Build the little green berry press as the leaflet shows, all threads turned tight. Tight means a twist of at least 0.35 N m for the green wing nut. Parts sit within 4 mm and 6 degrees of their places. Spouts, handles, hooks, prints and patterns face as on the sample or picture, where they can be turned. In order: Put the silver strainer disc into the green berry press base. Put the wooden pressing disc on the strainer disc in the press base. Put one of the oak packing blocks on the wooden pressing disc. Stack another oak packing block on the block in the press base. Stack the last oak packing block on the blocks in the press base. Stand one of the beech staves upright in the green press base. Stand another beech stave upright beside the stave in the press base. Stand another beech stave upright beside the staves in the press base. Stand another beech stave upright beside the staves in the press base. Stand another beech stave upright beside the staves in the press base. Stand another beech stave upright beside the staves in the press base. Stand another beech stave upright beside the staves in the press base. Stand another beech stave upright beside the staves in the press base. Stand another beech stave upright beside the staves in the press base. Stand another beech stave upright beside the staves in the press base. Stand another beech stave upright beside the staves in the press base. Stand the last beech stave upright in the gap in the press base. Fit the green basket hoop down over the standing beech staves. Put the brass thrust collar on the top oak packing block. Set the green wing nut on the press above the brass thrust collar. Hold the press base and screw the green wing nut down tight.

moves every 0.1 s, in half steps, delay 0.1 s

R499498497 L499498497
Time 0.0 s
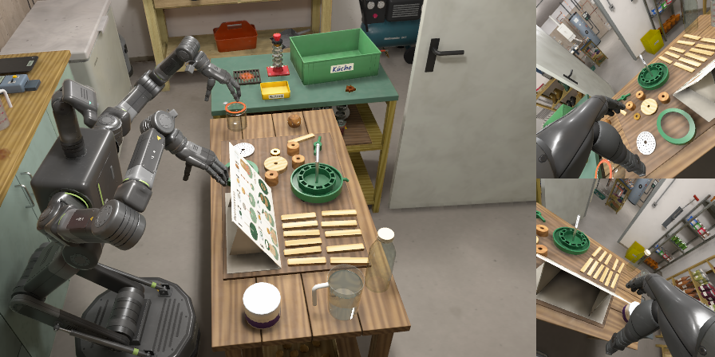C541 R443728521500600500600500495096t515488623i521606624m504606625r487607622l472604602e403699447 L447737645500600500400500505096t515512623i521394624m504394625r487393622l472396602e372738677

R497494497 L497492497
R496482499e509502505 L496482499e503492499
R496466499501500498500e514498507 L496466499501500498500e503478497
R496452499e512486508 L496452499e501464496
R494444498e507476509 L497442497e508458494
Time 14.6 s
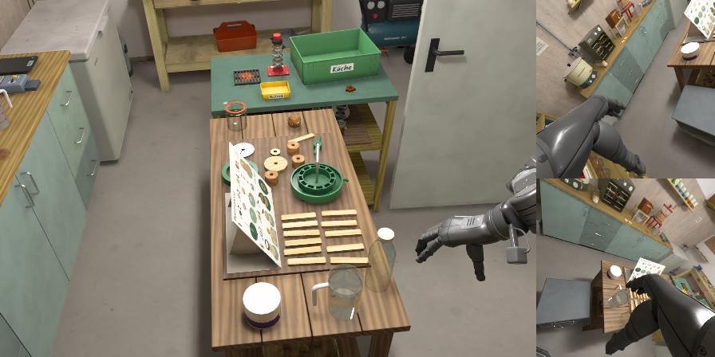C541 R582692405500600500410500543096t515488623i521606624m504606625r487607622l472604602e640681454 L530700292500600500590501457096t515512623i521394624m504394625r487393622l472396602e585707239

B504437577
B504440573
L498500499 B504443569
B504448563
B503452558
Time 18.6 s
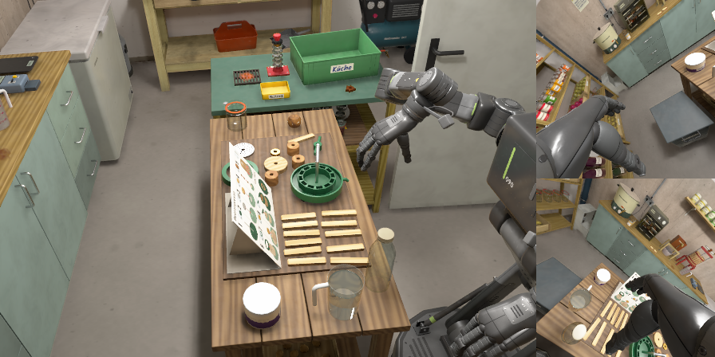C541 R565692491500600500402500483096t515488623i521606624m504606625r487607622l472604602e584681566 L589700370500600500598500517096t515512623i521394624m504394625r487393622l472396602e665707359

B499423513
B499422513
B499424513
B498424513
B498426513
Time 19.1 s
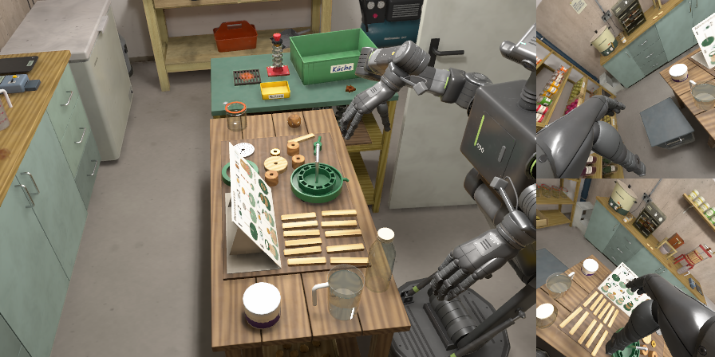C541 R559692525500600500402500478096t515488623i521606624m504606625r487607622l472604602e574681600 L589700405500600500598500522096t515512623i521394624m504394625r487393622l472396602e665707398

B498428512
B499431512
B499434511
B499437511
B499440510
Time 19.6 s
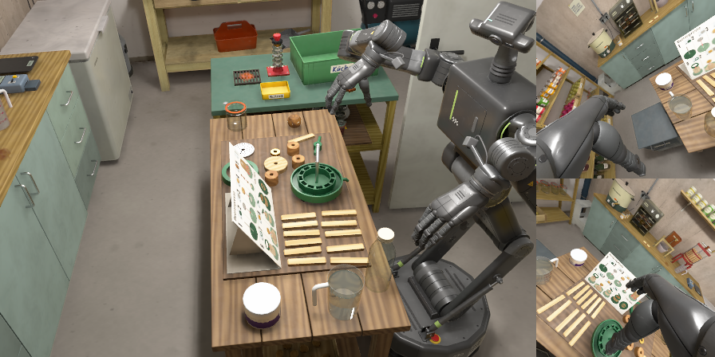C541 R552692557500600500403500474096t515488623i521606624m504606625r487607622l472604602e564681631 L587700438500600500596500526096t515512623i521394624m504394625r487393622l472396602e664707433

B499444510
B499448509
B498453508
B499457507
B499462506
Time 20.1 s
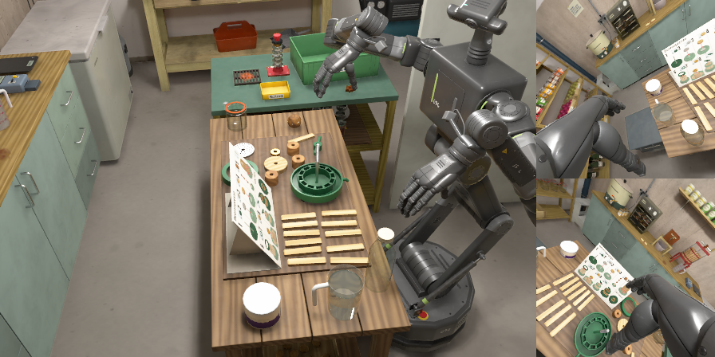C541 R545692580500600500404500471096t515488623i521606624m504606625r487607622l472604602e555681655 L584700463500600500596500530096t515512623i521394624m504394625r487393622l472396602e661707460

B499468506
B499474505
B500479504
B500484502
B499489502
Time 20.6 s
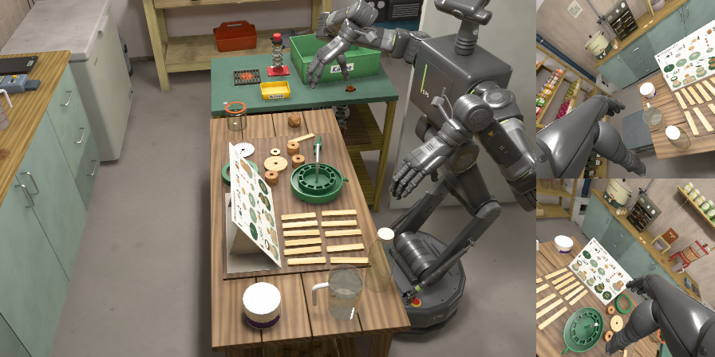C541 R541692593500600500405500469096t515488623i521606624m504606625r487607622l472604602e549681669 L582700477500600500595500531096t515512623i521394624m504394625r487393622l472396602e660707476

hold
hold
hold
hold
hold
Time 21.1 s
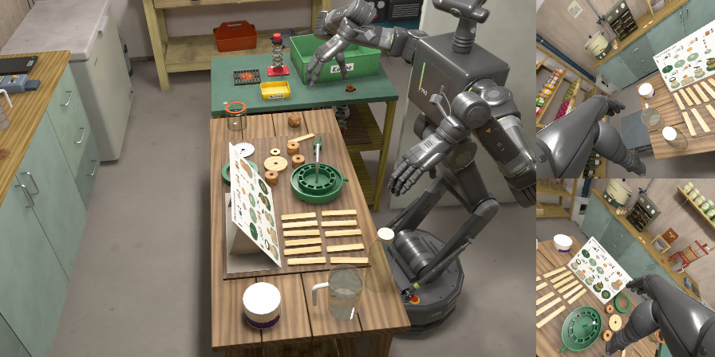C541 R541692595500600500405500468096t515488623i521606624m504606625r487607622l472604602e549681671 L582700479500600500595500532096t515512623i521394624m504394625r487393622l472396602e659707479

hold
hold
hold
hold
hold
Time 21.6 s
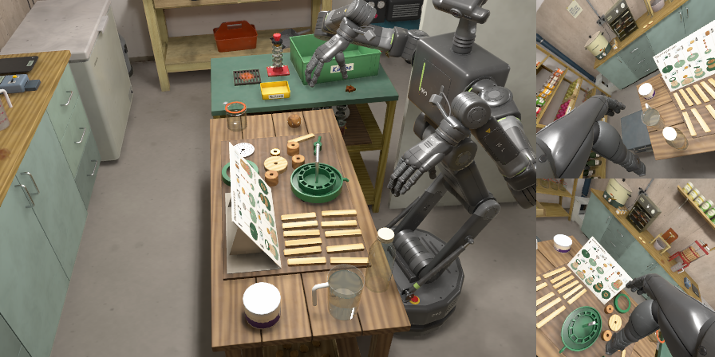C541 R541692595500600500405500468096t515488623i521606624m504606625r487607622l472604602e549681671 L582700479500600500595500532096t515512623i521394624m504394625r487393622l472396602e659707478

R501500503 L501500503
R501508504e498518495 L501506504e497512501
R501520504e495536490 L501518504e496526501
R501534504e495552485 L501532504e494540500
R501542503e495556490 L501542503e494550500
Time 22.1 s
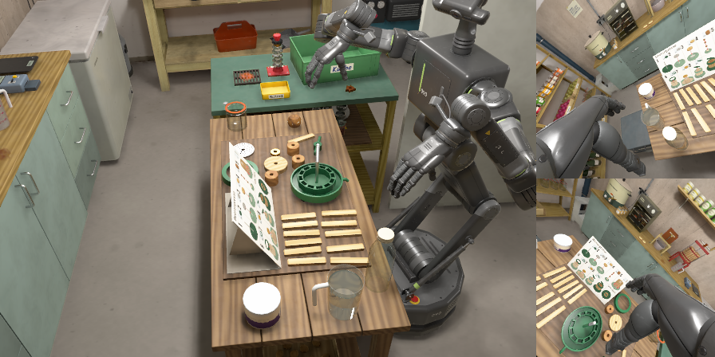C541 R541694595500600500405500468096t515488623i521606624m504606625r487607622l472604602e548684670 L582702479500600500595500532096t515512623i521394624m504394625r487393622l472396602e659710478

R501554503e494558494 L501552503e498556499
R501556503e494552498 L501556503e503554499
R501554503e494548500 L499554504e503552499
R501546503e494542500 L501544503e499546497
R501542504e494540498 L501540503e494546498
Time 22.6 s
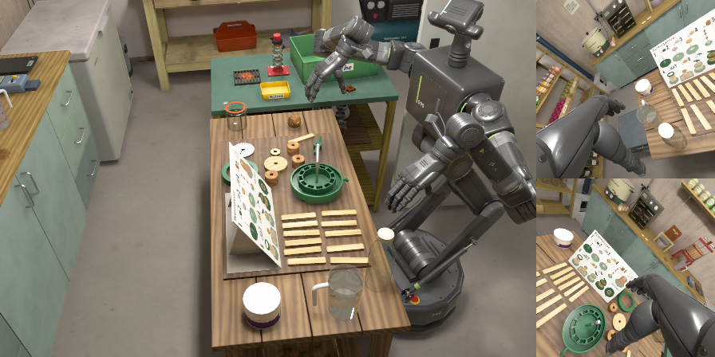C541 R541707595500600500405500468096t515488623i521606624m504606625r487607622l472604602e547698669 L582716478500600500595500532096t515512623i521394624m504394625r487393622l472396602e659723478

R499544504501500498500e494542500 L501542503e497546497
R499544502e492542499 L499544504501500498500e495548496
R499544502e492542497 L499544502e495550496
R501544503e492542499 L499544502e495550496
R501548504e491542501 L501546503e499552497
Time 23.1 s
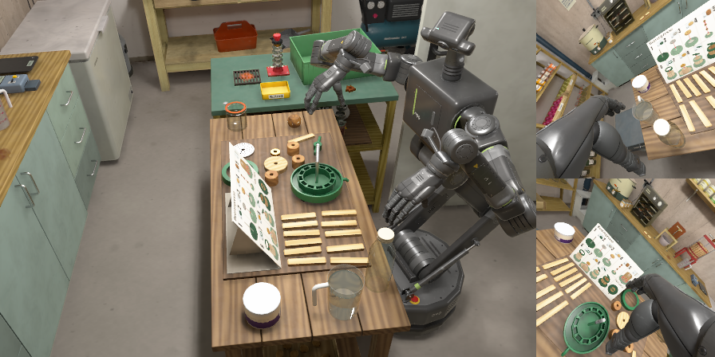C541 R540719595501600501405501468096t515488623i521606624m504606625r487607622l472604602e545709669 L582727478501600500595499532096t515512623i521394624m504394625r487393622l472396602e658735478

R501540503e491536501 L501540503e499544497
R501534503e492532499 L501534503e499538497
R501530503e492528497 L501530504e498534495
R501538503e490534499 L502536505e498542495
R501542503e490536499 L503540503e496548494
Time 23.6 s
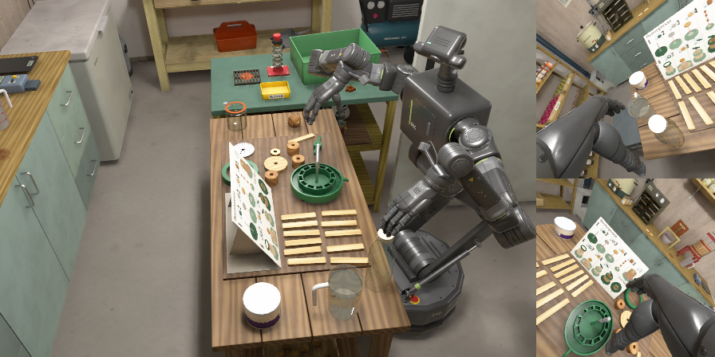C541 R540729595501600500405501468096t515488623i521606624m504606625r487607622l472604602e543718670 L582737478500600500595499532096t515512623i521394624m504394625r487393622l472396602e657745477

R501540503e488536498 L502538501e494550494
R503534503e489534496 L501532503e487548493
R505522504e491526497 L502522505499500502500e487540495
R505508504499500502500 L505508504e492522497
R505498504 L505498504
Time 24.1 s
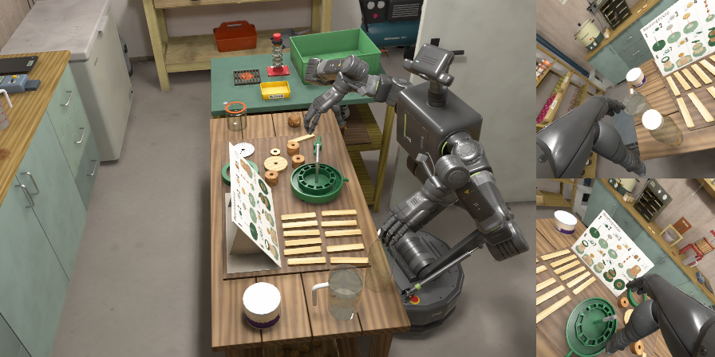C541 R540739595501600501405501469096t515488623i521606624m504606625r487607622l472604602e540726669 L582747478500600500595500532096t515512623i521394624m504394625r487393622l472396602e655757475

hold
hold
hold
hold
hold
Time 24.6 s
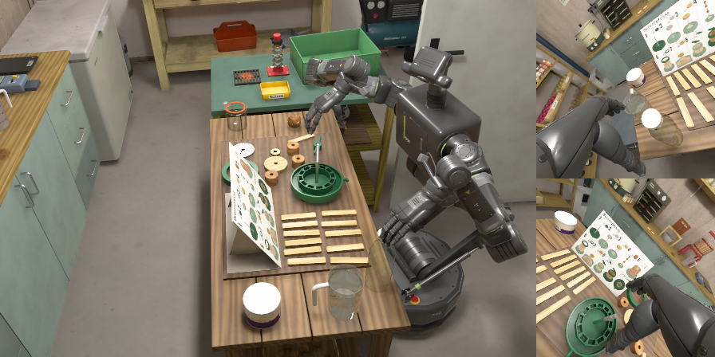C541 R541738595500600500405500468096t515488623i521606624m504606625r487607622l472604602e540726669 L582747479500600500595500532096t515512623i521394624m504394625r487393622l472396602e655757475

Ri499500500m500493500r500499500
Ri497500500m500467494r500480501l501492504
Ri495500500m501444473r501448487l503463506
Ri495500500m502449457r502437457l507439486
Rm501472460r502457447l506446460
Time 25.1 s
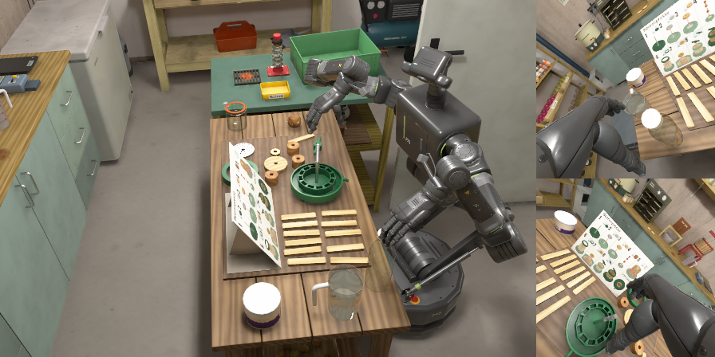C541 R541739595500600500405500468080t515488623i517605624m505560610r488568617l473580609e540726669 L582747479500600500595500532096t515512623i521394624m504394625r487393622l472396602e655758475

Rm501491478r502485460l505472455
Rm501498492r501499486l501496473
Rm501499494r500500498l500500491
Rr500500498
Rm500500497r500501497l500500498 Lm500501500
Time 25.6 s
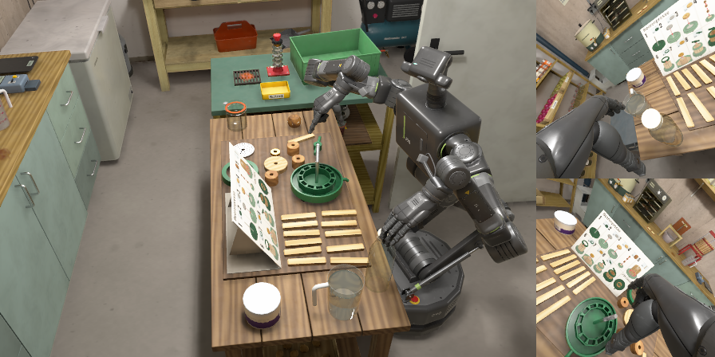C541 R541739595500600500405500468072t515488623i515605624m506543577r490540569l479539563e540726669 L582747479500600500595500532096t515512623i521394624m504394625r487393622l472396602e655758475

Rr500500498 Li498500500m500515500r500508501l500501501
Rr500500498l500500498 Li496500500m500547485r500538496l502520507
Rr500500499l500500498 Li495500500m501555465r502563471l505552498
Lm502542453r502554450l507563471
Li498500500m502518464r502527451l505542452
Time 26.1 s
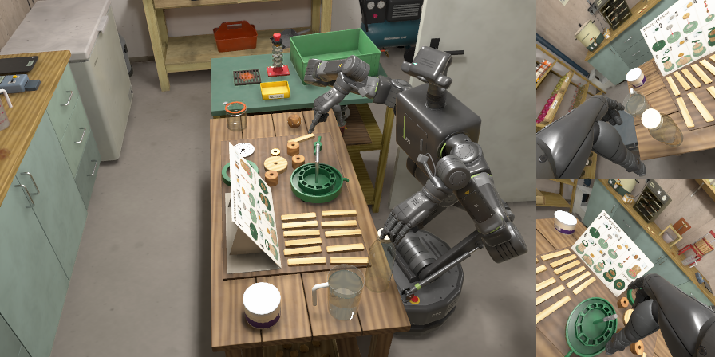C541 R541739595500600500405500468072t515488623i515605624m506543574r490540566l479539561e540726669 L582747479500600500595500532081t515512623i517394624m504438611r487433616l474419609e655758475

Lr501505472
Lm501502494l501500484
Ll501500498
Lm500500499r500500499l501500498
Re502492505 Lr500500499l500499497
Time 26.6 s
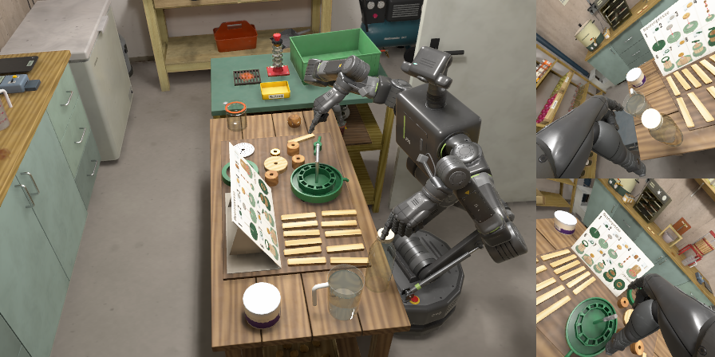C541 R541739595500600500405500468072t515488623i515605624m506543574r490540566l478539560e540726669 L582747479500600500595500532072t515512623i516394624m507457574r490460567l479462563e655758475

Re511476517
Re518456528
Re522450533
Re527446533
Re525454526
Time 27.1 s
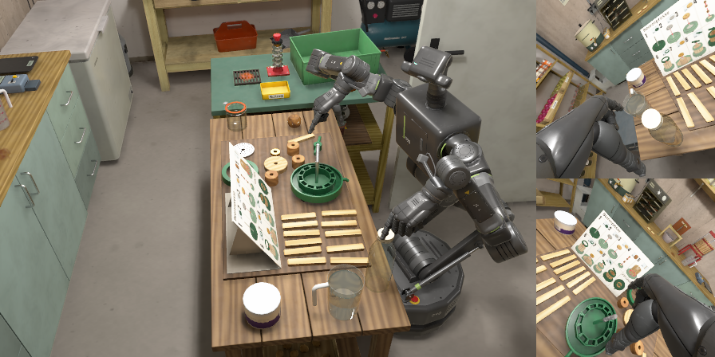C541 R541739595500600501405500468072t515488623i515605624m506543574r490540566l478539560e543719674 L582747479500600500595500532072t515512623i516394624m506456574r490460566l479461560e655757475

hold
hold
hold
hold
hold
hold
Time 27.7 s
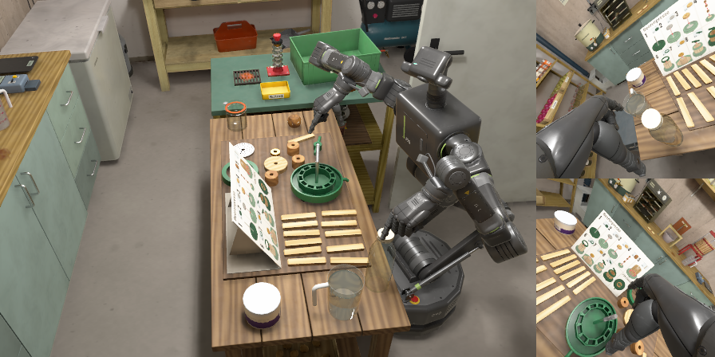C541 R541739595500600500405500468072t515488623i515605624m506543574r490540566l478539560e546713677 L582747479500600500595500532072t515512623i516394624m506456574r490460566l479461560e655758475

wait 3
R497502509498500499500t500501500i500499500 L500496506497504501500t500497501i500502501e511496500
R488508515 L500498511494510504500t500492501i500508501e525490501
R476518525496500499500 L500498517490518509500t500489501i500511501e540488501
R467528533494500498500 L498498523487524512500t500488501i500512501e550488503
R457538544492500497500 L496500528485528514500t500488500i500513500
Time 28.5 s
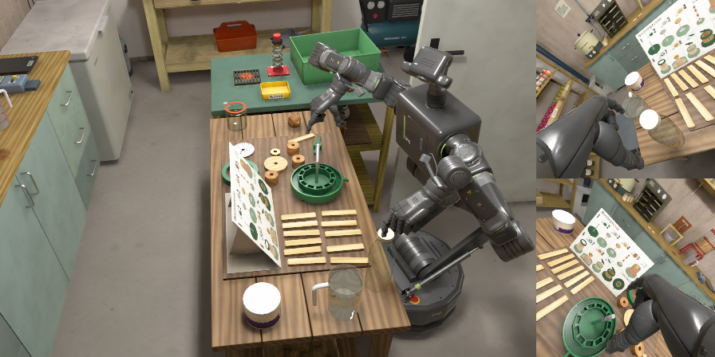C541 R537741598501600499405501468070t515489623i515604624m506543574r490540566l478539560e546716680 L582747480496600496597505524058t515503624i516404625m506456574r490460566l479461560e659756475

R448542550490500499500 L493500531484532515500t500488500i500513500e547494506
R443546552491500497500 L492502535486534516500t500489500i500512500e536502506
R441546553491500497500 L491500537486534514500t500488500i500512500e524510504
R443546554491500497500 L492500542486534514500t500490500i500512500
R444546555490500499500 L489502543486534514500t500491500i500507500
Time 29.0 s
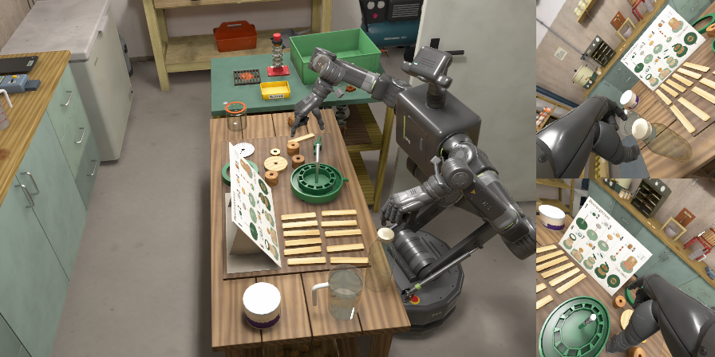C541 R524752610504600491405501468070t515489623i515604624m506543574r490540566l478539560e546728696 L579748488481597486598519495030t515485625i516424625m506456574r490460566l479461560e669755476

R443546554490502499500e525544562 L488504547488536515500t500492500i500505500
R441548553491502497500e527538556 L486502550488536515500t500497499i500505499
R443548554491500497500 L485502554489536513500t501483496i502520495m500500498r500499498l500500498
R443546552491500497500 L484504556488536511500t500498500i499501500m500500501r500499500l500501500
R443546552490500499500 L483512560488538511500t501487497i501510497m500500499r500500499l500500499
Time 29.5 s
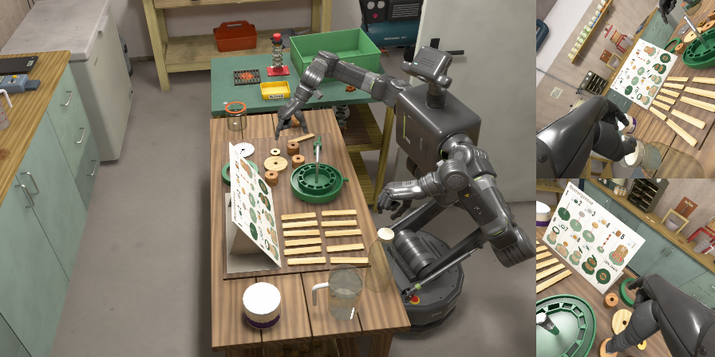C541 R510765622506598483405501468070t515489623i515604624m506543574r490540566l478539560e552739710 L575749500464592485589528463008t516471623i517440623m506456573r490460565l479461559e664765477

R443546552490500499500 L482524562488538511500t499506502i498490503m500500501r500500501l500500501
R443548554490500499500 L479540565488538509500
R443546552491502497500 L478556567487536508500i499491502
R443546552491502497500 L477568570487536508500
R444546550491500497500 L478574573487536508500
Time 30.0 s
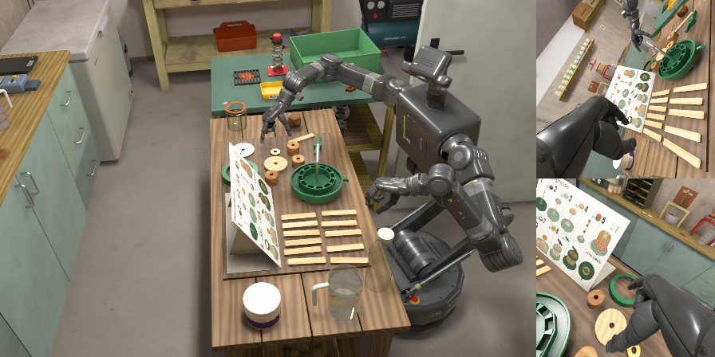C541 R495777635509596475405501469070t515489623i515604624m506543574r490540566l478539560e558747718 L570758516453587488570528434016t515475625i515432626m506456574r490459566l478461560e658774479

R443546552490500499500 L476574574485536507500
R443546552490500499500e506512506 L475574576485536507500
R443546552490500499500 L475572576483536507500
R443546552492500497500 L476572579483536507500
R444546550492502497500 L474570578482534508500
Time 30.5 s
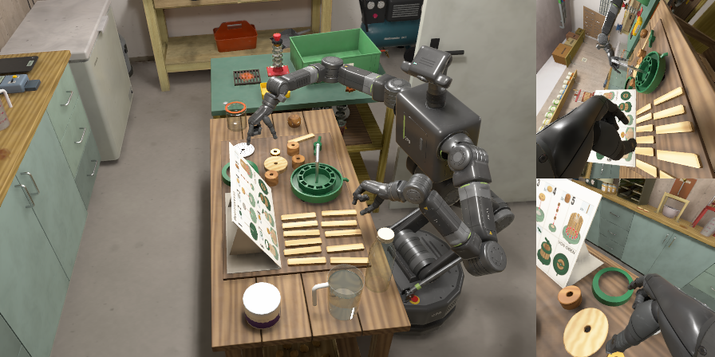C541 R481789648511594467405500468070t515489623i515604624m506543574r490540566l478539560e560751720 L563777535445583492544521413016t515475625i515431625m506456574r490459566l478461560e651786484

R444546550490502499500 L474568578482534508500e454550534
R444546550490502499500 L474566578481534510500
R446546549490500499500 L474564578481534510500
R453538543492500497500 L478560575482532508500
R462532535494500498500 L481552565482528508500
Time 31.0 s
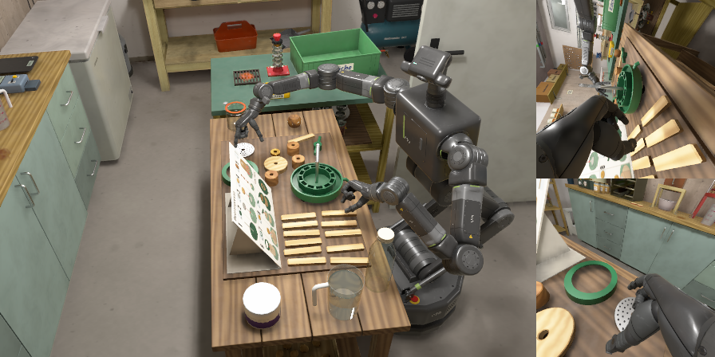C541 R467801660514590459405500469070t515489623i515604624m506543574r490540566l478539560e557757716 L556794555437577497515508401017t515475625i515431625m506456574r490459566l478461560e640798492

R472520524 L485538548487520508500
R484514515497500501500 L491526531492514506500
R494504506 L497512514
hold
L503498499
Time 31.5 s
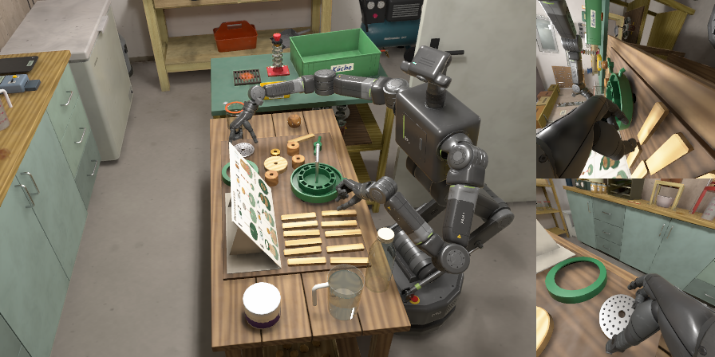C541 R461806665514589456405500469070t515489623i515604624m506543574r490540566l478539560e553761711 L552802564433574499501500400017t515475625i515431625m506456574r490459566l478461560e633802498

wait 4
R503494499 L503496497
hold
R505494498
hold
R503496499
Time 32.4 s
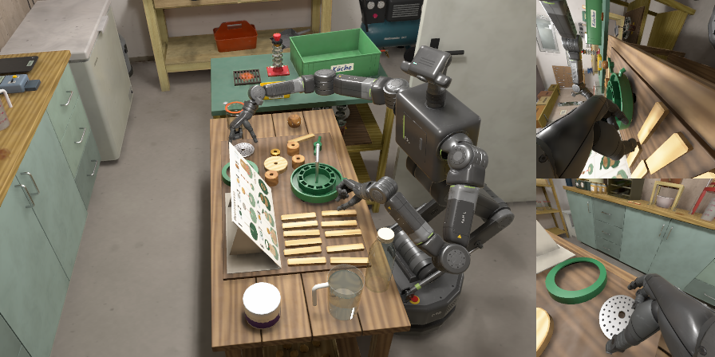C541 R461805665514589456405500469070t515489623i515604624m506543574r490540566l478539560e553761711 L553802564433574499501500400017t515475625i515431625m506456574r490459566l478461560e633802497

hold
hold
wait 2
R503502499
R503510499
R500520500
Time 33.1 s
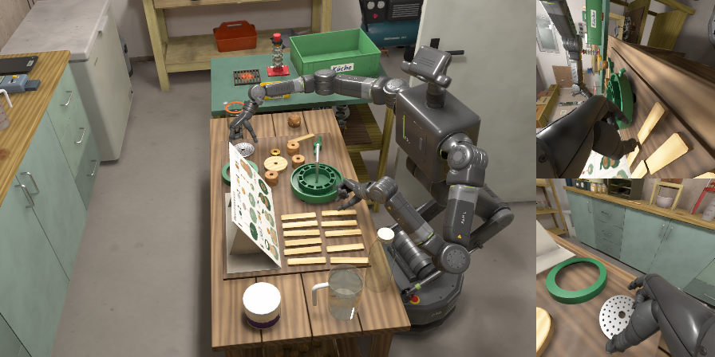C541 R461805665514589457405500469070t515489623i515604624m506543574r490540566l478539560e553761711 L553801564433574499501500400017t515475625i515431625m506456574r490459566l478461560e633802497

R500526500
R500530500
R502528501
R501518498
R503510499
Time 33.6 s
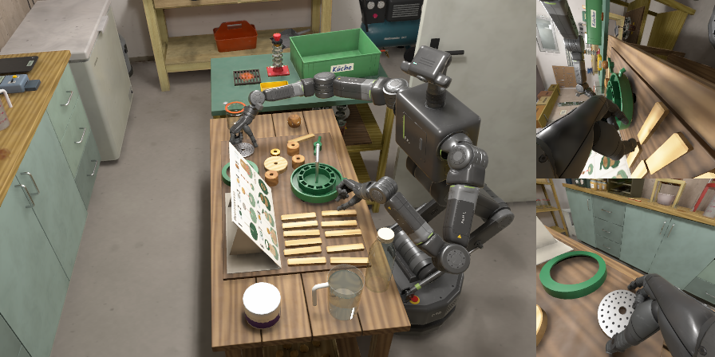C541 R461812665514589457405500469070t515489623i515604624m506543574r490540566l478539560e553764709 L552802564433574499501500400017t515475625i515431625m506456574r490459566l478461560e633802497

hold
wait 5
Rt499501500
Rt499508502i500493502
Rt500510502i500489502
Rt500511502
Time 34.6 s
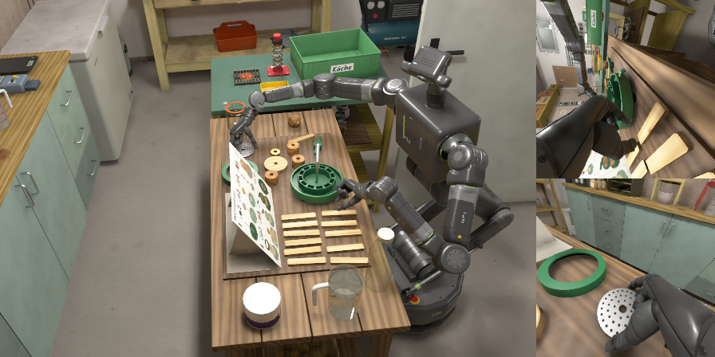C541 R461813665514589456405500469069t515489623i515603624m506543574r490540566l478539560e552765709 L553802564433574499501500400017t515475625i515431625m506456574r490459566l478461560e633802497

Ri500494501
Rt499510502i500491502l501500499
Rt499518503i500483503m500500497r500500497l501500497
Rt499526503i500475503
R503496497m500500497r500500497l501500497
R505488498m500500497r500500497l501500497
R512470489m500500497r500500497e505480515
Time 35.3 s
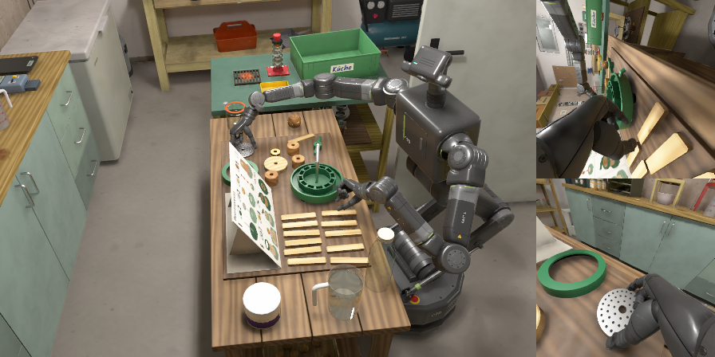C541 R461813665514589456405500469063t516493624i515599625m506543571r490540563l479539557e552765709 L553802564433574499501500400017t515475625i515431625m506456574r490459566l478461560e633802497

R524450481500498500500t501524502m500500497r500500497l500500498
R542434464500496500500m500500497r500500497l500500498
R559430453500494500500
R570428442500494500500t502524502m500500497r500501498l500501498
R575430438500492500500
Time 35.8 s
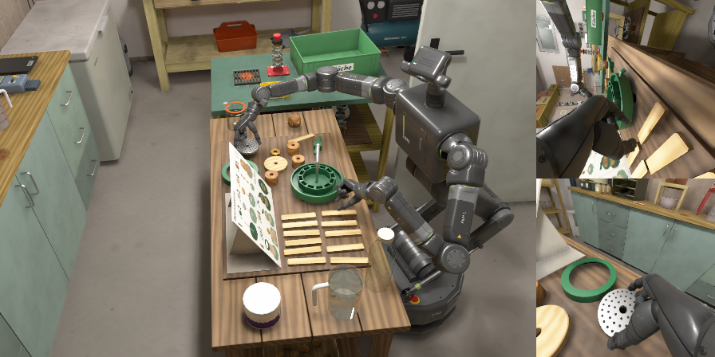C541 R468802659515589457406500467063t514494624i515599625m506544567r490540559l479539553e556759715 L553801564433574499501500400017t515475625i515431625m506456574r490459566l478461560e633802497

R577430434500492500500
R576430436500492500500t502523502m500501498r499501499l500501499
R576428436498492499500
R579428435498490499500e504474506
R576430436500492500500m500501499r500501499l500501499
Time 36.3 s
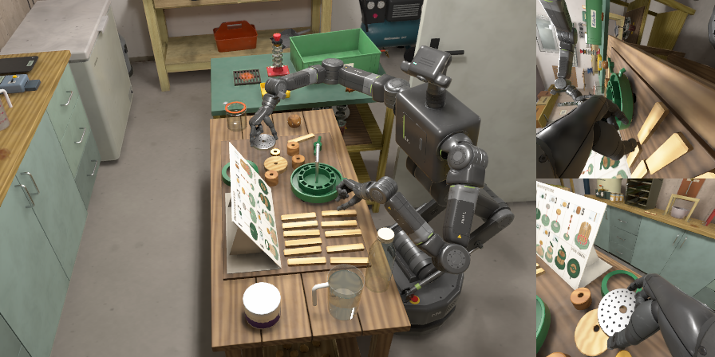C541 R486786643518589458408500461063t515494624i515599625m506544563r490541557l478540552e561753721 L553802564433574499501500400017t515475625i515431625m506456574r490459566l478461560e633802497

R576432436500492500500
R577432434500492500500
R577432434501492498500
R577430434501492498500
R579430435500490500500
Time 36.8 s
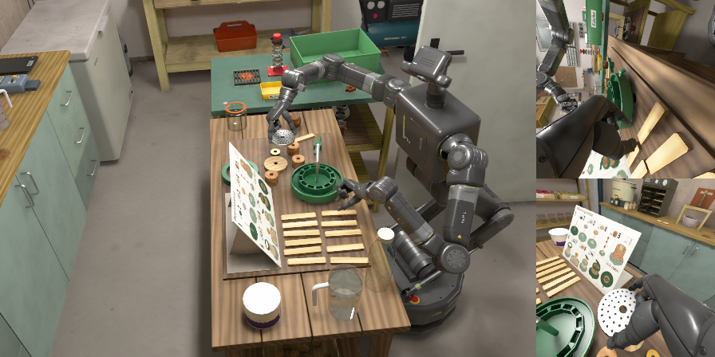C541 R507768625521589460411500455064t515494624i515599625m506545563r490542556l478541551e559747719 L553802564433574499501500400017t515475625i515431625m506456574r490459566l478461560e633802497

R579432435498490499500e478470473
R579438435498492499500e477464469
R579454435500492500500
R579468435500492500500
R566492445500494500500
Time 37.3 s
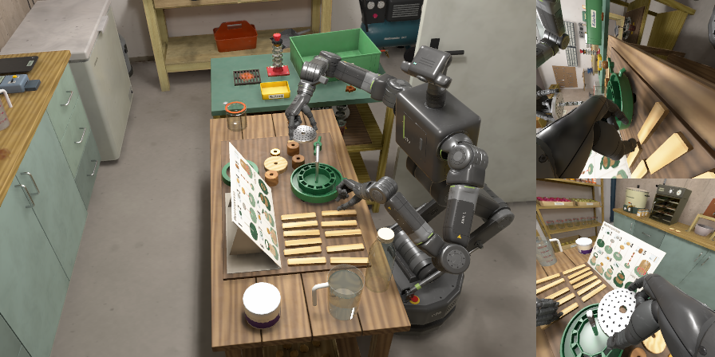C541 R524754611523589461414500449064t515494624i515599625m506545563r490542556l478541551e554741713 L552801564433574499501500400017t515475625i515431625m506456574r490459566l478461560e633802497

R551506459500494500500
R529514478
R513512492
R503506499
hold
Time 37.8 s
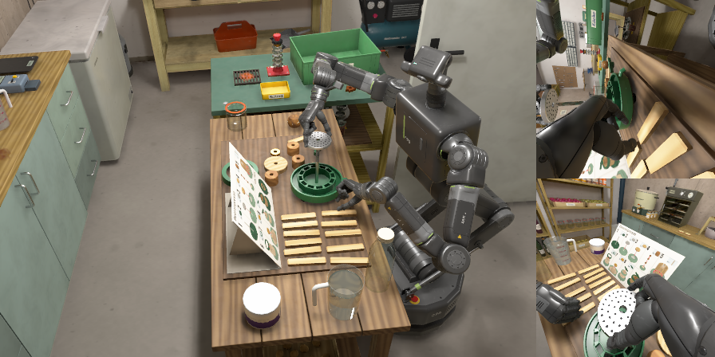C541 R535756602525589462416500445064t515494624i515599625m506545563r490542556l478541551e551740708 L553802564433574499501500400017t515475625i515431625m506456574r490459566l478461560e633802497

hold
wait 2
R502500501
R504502501
R504506499
R504508499
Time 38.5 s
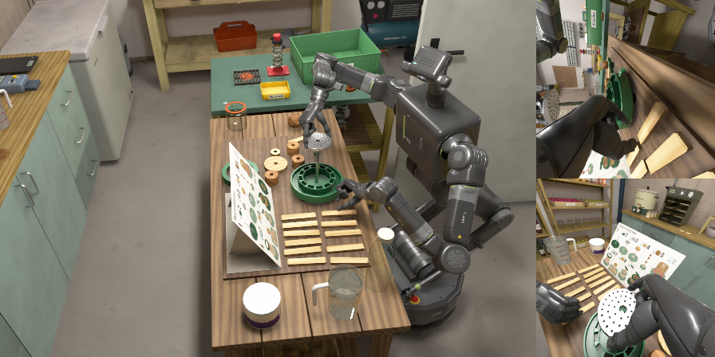C541 R534757602525589462416500445064t515494624i515599625m506545563r490542556l478541551e551740708 L553802564433574499501500400017t515475625i515431625m506456574r490459566l478461560e633802497

R503510499
R502510501
R502508501
hold
hold
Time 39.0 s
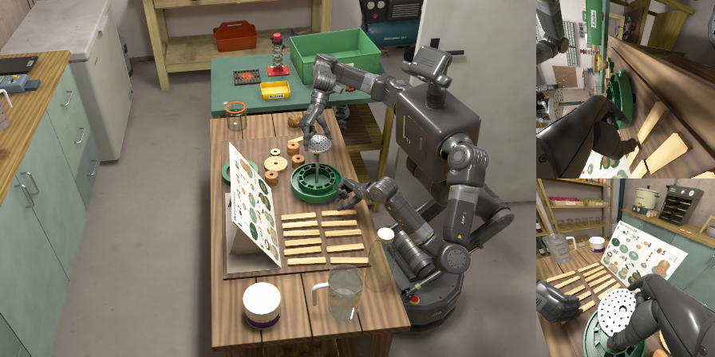C541 R535760601525589462416500445064t515494624i515599625m506545563r490542556l478541551e551741709 L553802564433574499501500400017t515475625i515431625m506456574r490459566l478461560e633802497

hold
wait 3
R502506501
R502516501
R502532501
R502544501
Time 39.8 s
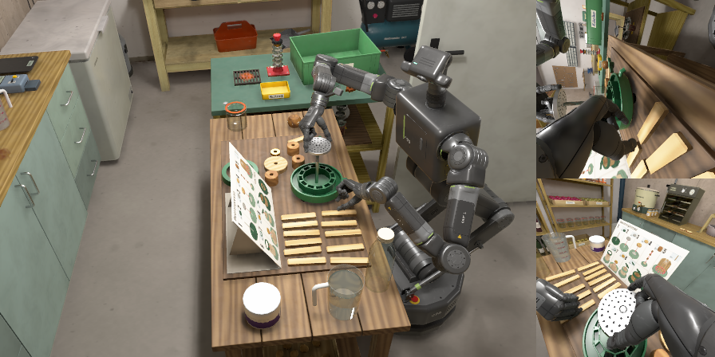C541 R535762601525589462416500445064t515494624i515599625m506545563r490542556l478541551e551742709 L553802564433574499501500400017t515475625i515431625m506456574r490459566l478461560e633802497

R504556501e506518513
R502556501
R502550501
R503546499
R503546499
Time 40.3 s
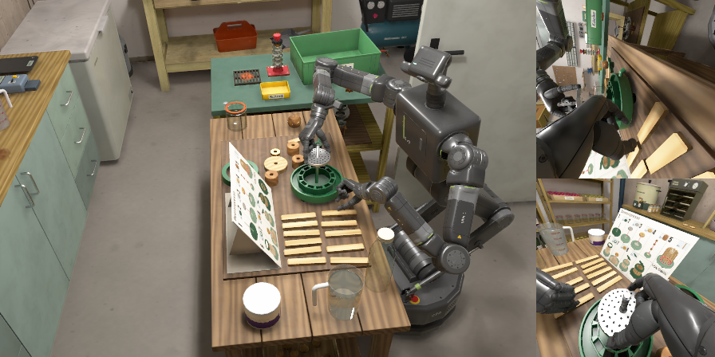C541 R535776601525589462416500445064t515494624i515599625m506545563r490542556l478541551e552747711 L553802564433574499501500400017t515475625i515431625m506456574r490459566l478461560e633802497

R502550501
R502558501
R502568501
R504564501
R502552501
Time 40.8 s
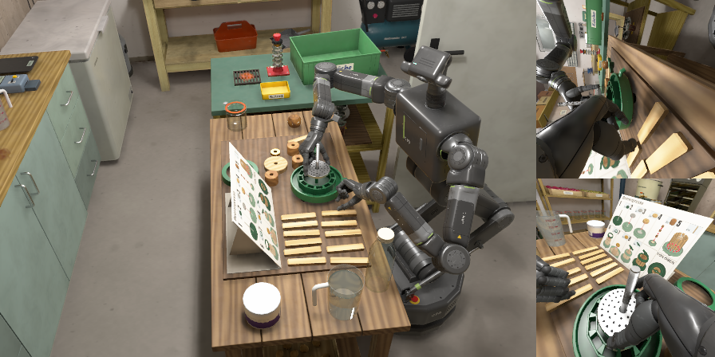C541 R535791601525589462416500445064t515494624i515599625m506545563r490542556l478541551e553754712 L553802564433574499501500400017t515475625i515431625m506456574r490459566l478461560e633802497

R502532501
R502518501
hold
hold
hold
